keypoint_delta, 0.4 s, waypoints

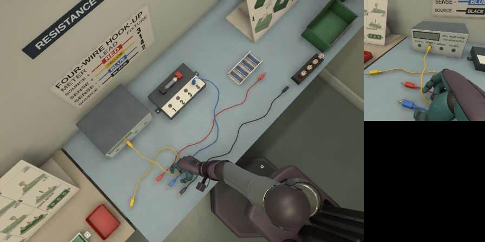R -17 1113 13, -41 81 -41, -71 -1 70, 24, tips 15 20 124, 15 74 125, 6 43 74, -10 40 66, -21 39 60. Base. Camera 1160, 0 98 22, 100 0 0

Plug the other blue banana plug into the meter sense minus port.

R498513495499495490493495497t500500500i500500500m500500499r500500500l500500500 B500500500
